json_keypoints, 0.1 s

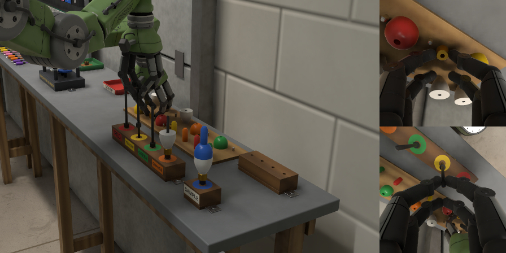R 449 36 142, 0 0 -100, -61 79 0, 1, tips 18 -7 147, 18 10 147, -18 6 146, -18 -6 146. L 576 203 20, 22 13 -97, -49 87 0, 16, tips 18 15 147, 18 -17 147, -18 -17 147, -18 17 146. Base. Camera -74 -1001 500, 50 79 -36, 85 -53 2
{"right": {"points": [449.3, 36.1, 261.6, 456.0, 27.8, 141.6, 443.0, 44.7, 141.6], "thumb": [18.4, -7.4, 147.1], "index": [18.4, 9.9, 147.3], "middle": [-18.4, 6.0, 145.8], "ring": [-18.4, -6.2, 145.7]}, "left": {"points": [549.1, 186.8, 136.3, 567.0, 218.5, 20.5, 585.0, 186.8, 20.3], "thumb": [18.4, 15.2, 147.0], "index": [18.4, -17.3, 146.7], "middle": [-18.4, -16.9, 146.6], "ring": [-18.4, 16.8, 146.5]}, "base": [0.0, 0.0, 0.000]}

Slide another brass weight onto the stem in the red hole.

{"right": {"points": [448.7, 36.2, 260.0, 455.1, 28.4, 140.0, 442.9, 44.3, 140.0], "thumb": [18.4, 0.0, 144.1], "index": [18.4, -1.1, 143.0], "middle": [-18.4, 0.0, 143.1], "ring": [-18.4, -0.1, 143.0]}, "left": {"points": [548.5, 186.7, 135.4, 567.7, 216.3, 19.6, 583.3, 188.8, 19.4], "thumb": [18.4, 14.2, 147.0], "index": [18.4, -15.3, 146.7], "middle": [-18.4, -11.9, 146.6], "ring": [-18.4, 11.9, 146.5]}, "base": [-0.1, -0.1, 0.000]}
